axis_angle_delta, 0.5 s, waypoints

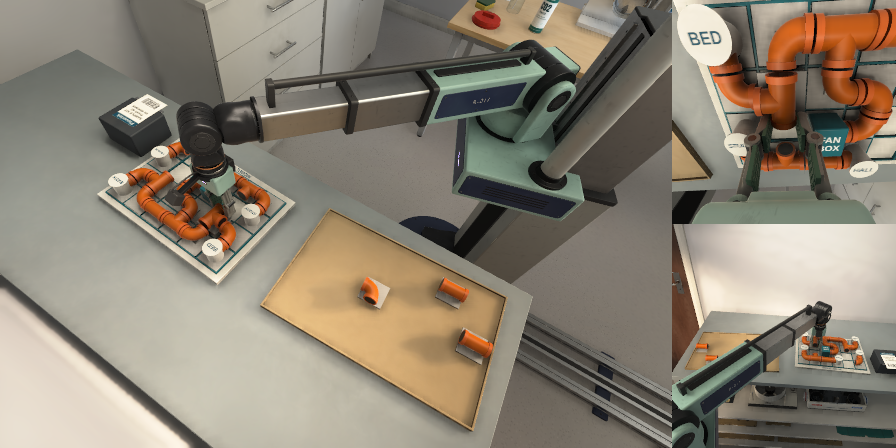R 672 432 56, 0 0 -100, 94 -34 0, 30. Base. Camera 361 837 711, 6 -56 -83, -96 -25 10

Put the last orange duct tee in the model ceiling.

position: 0.0 0.0 -1.6; rotation: 0.68 -0.73 -0.03 0.1; gripper: 1.8
base: 0.0 0.0 0.0
